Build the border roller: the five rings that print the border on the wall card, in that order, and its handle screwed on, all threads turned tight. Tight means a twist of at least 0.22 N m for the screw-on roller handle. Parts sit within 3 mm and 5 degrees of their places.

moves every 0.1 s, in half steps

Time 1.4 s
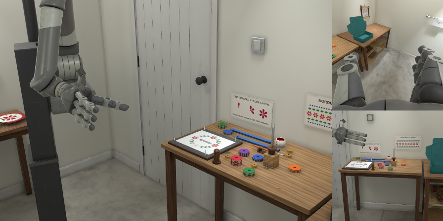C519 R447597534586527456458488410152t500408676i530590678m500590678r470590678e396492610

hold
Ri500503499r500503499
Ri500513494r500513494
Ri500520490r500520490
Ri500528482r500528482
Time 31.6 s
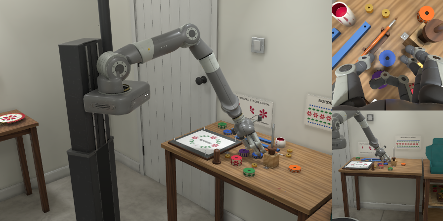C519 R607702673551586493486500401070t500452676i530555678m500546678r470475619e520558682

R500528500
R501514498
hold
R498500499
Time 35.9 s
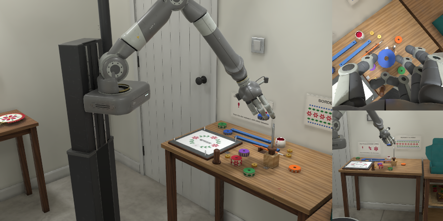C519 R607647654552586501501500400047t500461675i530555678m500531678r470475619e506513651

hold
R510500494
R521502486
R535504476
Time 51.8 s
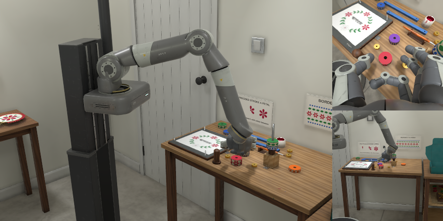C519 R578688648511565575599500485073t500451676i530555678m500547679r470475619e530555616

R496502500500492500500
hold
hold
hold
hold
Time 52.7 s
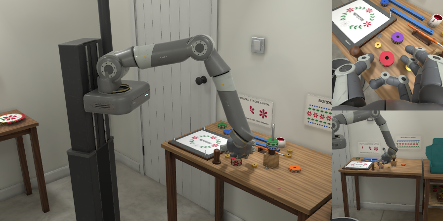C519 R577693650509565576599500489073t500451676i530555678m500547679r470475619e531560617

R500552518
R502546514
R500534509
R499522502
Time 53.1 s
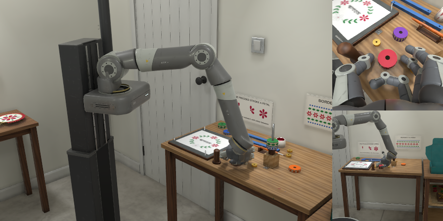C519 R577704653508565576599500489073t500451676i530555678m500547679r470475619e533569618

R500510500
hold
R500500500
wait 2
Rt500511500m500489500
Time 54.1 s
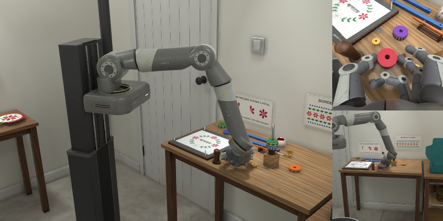C519 R578705653509565576599500488052t500460676i530555678m500535679r470475619e533571618

Rt500503499m500488498
Rt500504499m500486497
Rt500506499m500486497
Rt500508498m500486496
Rt500510498m500486496
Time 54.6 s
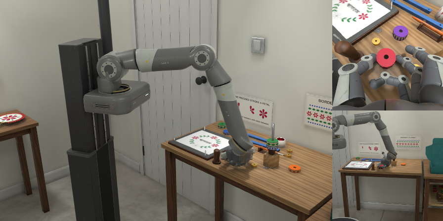C519 R578705653509565576599500488048t500459676i530555678m500531679r470475619e533571618

Rt500512497
hold
R500496500
R500484500
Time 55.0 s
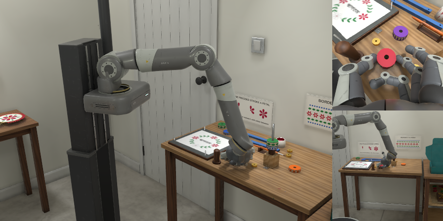C519 R578705653509565576599500488047t500460675i530555678m500531679r470475619e533570618

R503466499500502500500e497468510
R507444499500506500500
R511432501500510500500
R514436498500520500500
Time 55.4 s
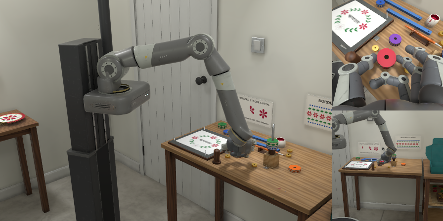C519 R580692653514565575598500482047t500460675i530555678m500531679r470475619e532560619

R517444498502532501500
R519448499502536501500
R521448499500536500500
R523450499500536500500
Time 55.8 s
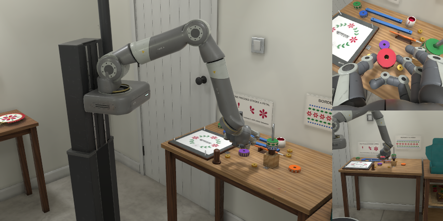C519 R585680652534565568589500455047t500460675i530555678m500531679r470475619e527546619

R523450499500534500500
R523450499500534500500
R525450500501536498500e476448519
R524450501500536500500
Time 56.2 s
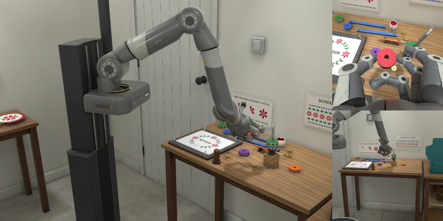C519 R591669652551565556574500433047t500460675i530555678m500531679r470475619e522534621

R524450501500536500500
R525450500500536500500
R525452500500536500500
R526450502500536500500
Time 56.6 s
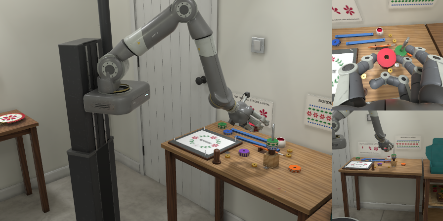C519 R596658652565565540552501415047t500461675i530555678m500531679r470475619e516523627

R524452501500536500500
R524454501498534499500
R522456500498530499500e474472559
R517466502500524500500e480480548
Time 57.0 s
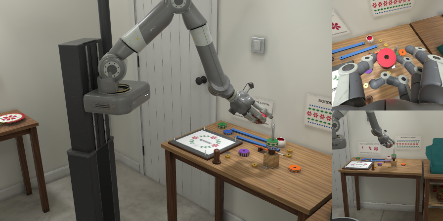C519 R601649651572565525532500405047t500461675i530555678m500531679r470475619e509515637

R511478501500516500500e486488531
R505490498498508499500e493496517
hold
hold
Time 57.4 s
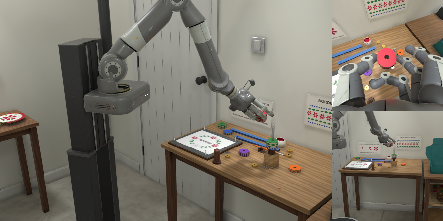C519 R603647651574565519525500403047t500461675i530555678m500531679r470475619e507513641

hold
hold
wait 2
R513498496
R531500492
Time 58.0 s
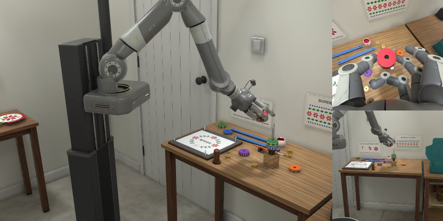C519 R605646651574565519525500403047t500461675i530555678m500531679r470475619e508514641

R548502486
R558504485
R550504486
R534506491
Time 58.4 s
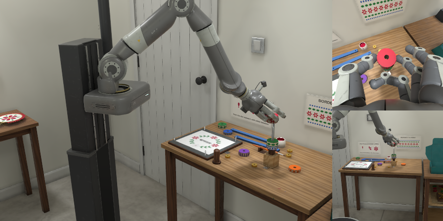C519 R616648648573565519525500403047t500461675i530555678m500531679r470475619e512518637

R517508493
R504512497
R498516499e510512512
R498522499
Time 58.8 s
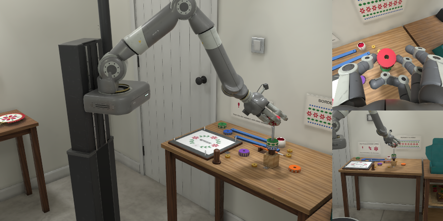C519 R617651647573565519525500403047t500461675i530555678m500531679r470475619e515521637

R499532502
R500542500
R500558500
R500568500
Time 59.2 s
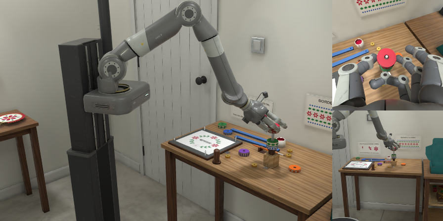C519 R617662648573565519525500403047t500461675i530555678m500531679r470475619e520528638

R500562500
R500546500e520538510
R498528499
R498512499
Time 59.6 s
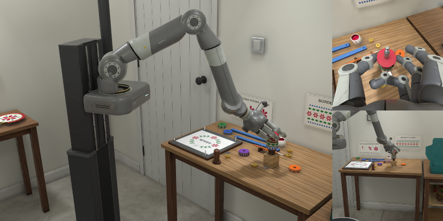C519 R617672648574565519525500403047t500461675i530555678m500531679r470475619e524537639

R500504500
hold
hold
Rt500487500m500511501
Rt500481499
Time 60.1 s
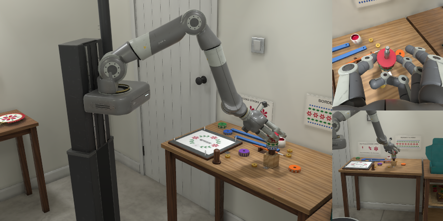C519 R617672648574565519525500403049t500460675i530555678m500532679r470475619e525537639

Rt500480500m500512501
Rt500491500m500510500
Rt500502501m500507499
Rt500507501m500504499
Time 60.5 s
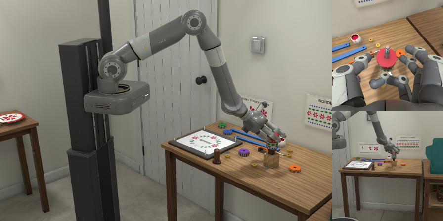C519 R617672648574565519525500403078t500444675i530555678m500545679r470475619e525537639

hold
Rt500505500
hold
hold
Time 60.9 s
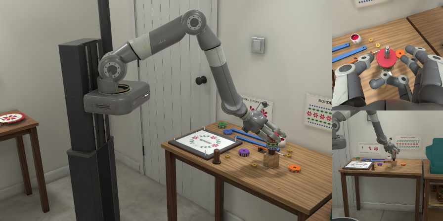C519 R617672648574565519525500403073t500451676i530555678m500547679r470475619e525537639

R485490494
R467480494
R446472499
R430468513e473454513
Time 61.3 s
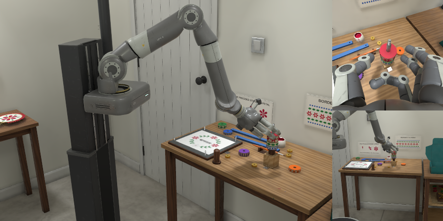C519 R608667647574565519525500403072t500451676i530555678m500547679r470475619e522532639

R431480545501496498500e477464531
R441496578501492498500e486484544
R451508594500490500500e488494553
R455508596500490500500e489498555
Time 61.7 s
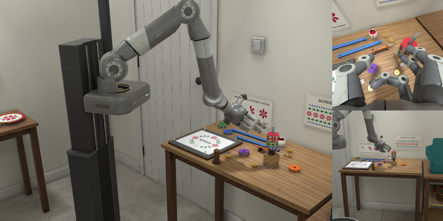C519 R596666664573564524531500405072t500451676i530555678m500547679r470475619e518527648

R455508596501492498500
R455510596501492498500
R458514598500490500500
R464514599501488498500e492514554
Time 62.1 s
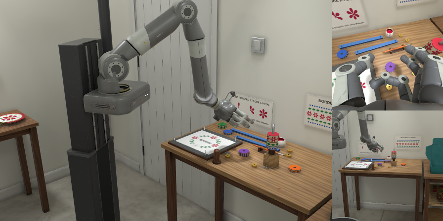C519 R586668686572563529537500407072t500451676i530555678m500547679r470475619e515528660

R467516598501490498500e490516558
R469518599503490499500e488518557
R472520601501490498500e488522557
R475522600500492500500e488524557
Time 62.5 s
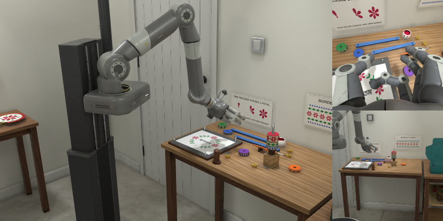C519 R579673709570563535544500410072t500451676i530555678m500547679r470475619e513532673

R480522600500492500500e487526556
R481524601501490498500e484528557
R481524601501492498500e485534555
R481526601500492500500e484534553
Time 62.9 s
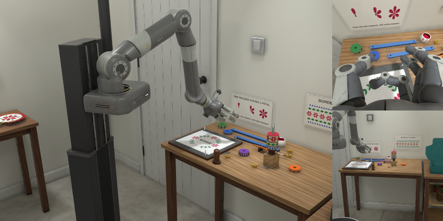C519 R575678732568562539550500413072t500451676i530555678m500547679r470475619e510539686

R484526600500492500500e482538552
R488526602501492498500e480542551
R488528600501494498500e479544550
R489528598500494500500e477546549
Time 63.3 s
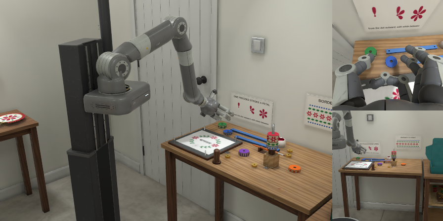C519 R572685754566561543554500416072t500451676i530555678m500547679r470475619e505548697

R491526595500494500500e479548545
R493524587501494498500e480544539
R493520566503494499500e485538528
R497512541
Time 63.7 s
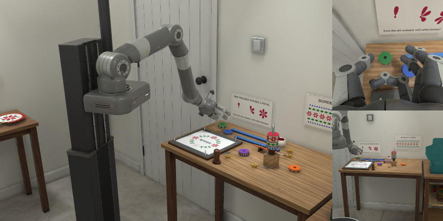C519 R571690771565561546558500418072t500451676i530555678m500547679r470475619e500558706

R500504518500498500500
hold
hold
hold
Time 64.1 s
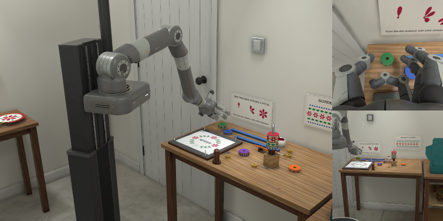C519 R571690773564561546558500419072t500451676i530555678m500547679r470475619e500559707

hold
hold
R504510502
R509522505
R516538508
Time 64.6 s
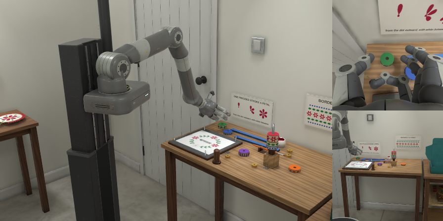C519 R572693774564561546558500419072t500451676i530555678m500547679r470475619e500562707

R519548512
R515552510
R511546508
R507534504
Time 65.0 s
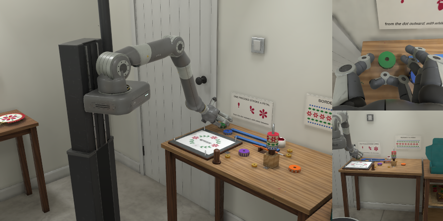C519 R575704776564561546558500419072t500451676i530555678m500547679r470475619e502574708

R502522501
R498510499
hold
hold
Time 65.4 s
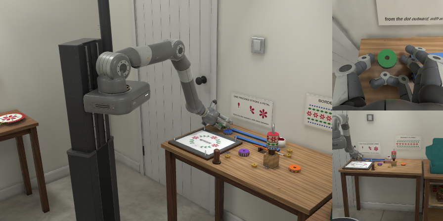C519 R575707776564561546558500419072t500451676i530555678m500547679r470475619e502577708

hold
Rt500510500m500490499
Rm500489500
Rm500489500
Rm500490500
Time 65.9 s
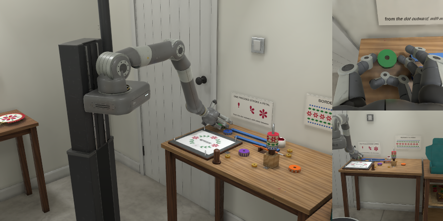C519 R575707776564561546558500419055t500459676i530555678m500537678r470475619e502577708

Rm500491500
Rt500502500m500490499
Rt500504500m500489499
Rt500506499m500487497
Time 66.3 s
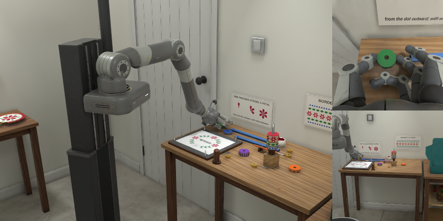C519 R575707776564561546558500419050t500459676i530555678m500532679r470475619e502577708

Rt500508499m500486497
Rt500510498
Rt500512497m500486496
hold
R500498500
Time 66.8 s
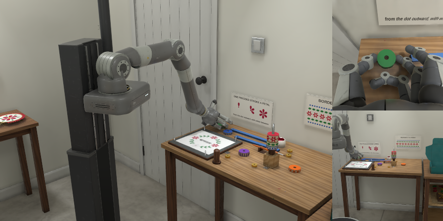C519 R575707776564561546558500419048t500460676i530555678m500531679r470475619e502577708

R501484498
R504464493
R509442478e503442490
R515430458500504500500
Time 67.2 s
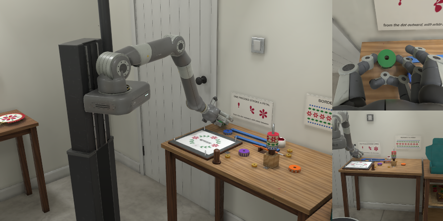C519 R576699774564561546558500419047t500461675i530555678m500532679r470475619e503569707

R523434438500506500500
R530446421500508500500
R535454410500508500500
R535456410500508500500
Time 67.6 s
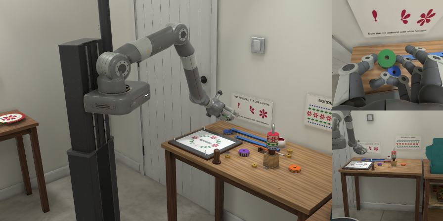C519 R583687757567561543554500416047t500461675i530555678m500532679r470475619e507555698

R534458409500510500500
R534458409500510500500e514454456
R534458409500508500500e513454453
R534458409500508500500
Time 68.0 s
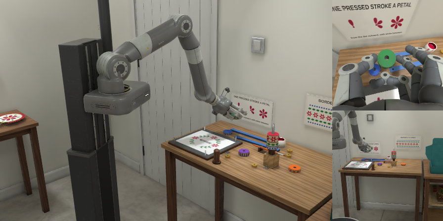C519 R590677737570561538548500412047t500461675i530555678m500532679r470475619e512544687

R535458410500508500500
R535458410500508500500
R535458410500508500500
R534460409500506500500
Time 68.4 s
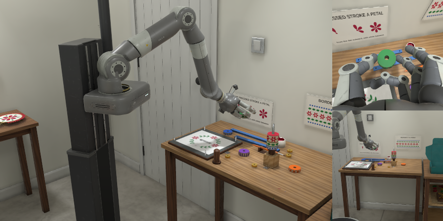C519 R597669719572561535543500410047t500461675i530555678m500532679r470475619e514535674

R534462409500506500500e504466445
R535462408500508500500
R535464408499508502500
R535464408500508500500
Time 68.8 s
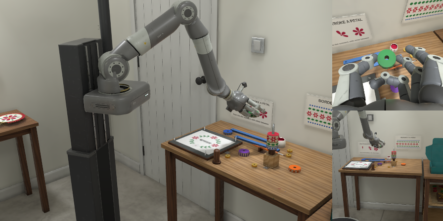C519 R606659696573561530538500407047t500461675i530555678m500532679r470475619e515528661

R535466408500508500500
R535468408500508500500
R536470406500508500500e499484450
R537472407500510500500e497488453
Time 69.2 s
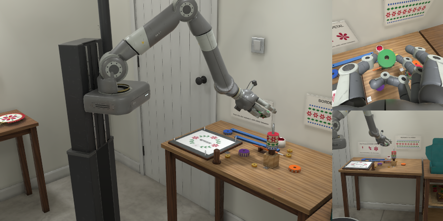C519 R613653678575561526532500405047t500461675i530555678m500532679r470475619e515523648

R535478410500510500500e500494453
R530484416500510500500
R523488435500508500500
R517492459498506499500
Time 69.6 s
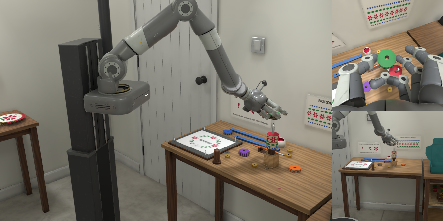C519 R621648657577561520525500403047t500461675i530555678m500532679r470475619e515522638

R507498481
hold
hold
hold
hold
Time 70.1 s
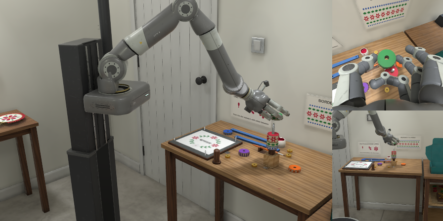C519 R622648655577561519524500403047t500461675i530555678m500532679r470475619e516523638

hold
hold
R495498493
R490500486
R485502476
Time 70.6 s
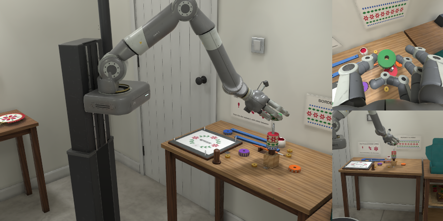C519 R621648653577561518524499403047t500461675i530555678m500532679r470475619e515522637

R482502470
R484504474
R489506483
R493510492502500501500
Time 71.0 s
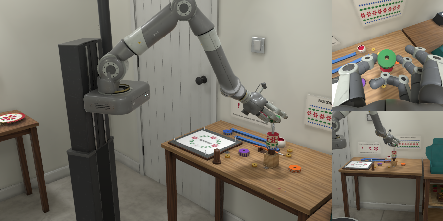C519 R618649648577561518524499403047t500461675i530555678m500532679r470475619e515522633

R498514499
R500518500
R500522500
R498532499e518524509
